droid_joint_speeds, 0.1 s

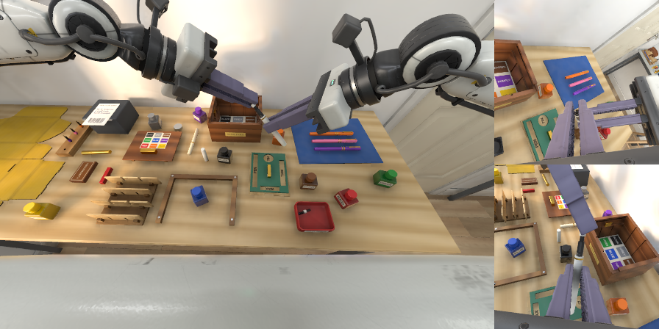R joints 85 57 -76 125 -89 55 4, 442 -58 181, 30 64 -71, 91 -42 0, 12. L joints 111 48 -104 116 -70 32 52, 468 -6 230, 28 -77 -58, -30 -64 71, 8. Torso joints 297. Base. Head 0 56. Camera 141 0 454, 56 0 -83, 0 -100 0

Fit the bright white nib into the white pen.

[0.00, 0.00, 0.00, 0.00, 0.00, 0.00, 0.00, 1.00, 0.00, -0.01, -0.01, 0.00, -0.01, -0.01, 0.02, 1.00, 0.000, 0.000, 0.000, 0.00, 0.00, 0.00]
